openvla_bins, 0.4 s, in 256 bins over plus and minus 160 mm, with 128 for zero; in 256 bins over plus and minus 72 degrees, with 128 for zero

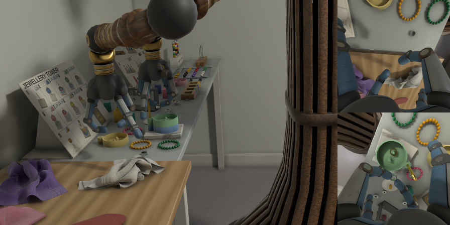R -40 -23 1722, 9 95 29, -91 -4 42, 15, tips 0 -19 162, 121 0 175, 0 15 162, -121 0 175. L -175 54 1434, 9 95 29, 77 -25 58, 38, tips 0 29 163, 146 0 157, 0 -29 163, -145 0 159. Base. Camera 566, -9 -95 -29

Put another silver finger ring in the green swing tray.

146 144 109 129 134 129 0 128 128 128 128 128 128 128 128 128 128 128 128 128 128 128 128 128 128 50 128 128 128 128 128 128 128 128 128 128 128 128 128 128 128
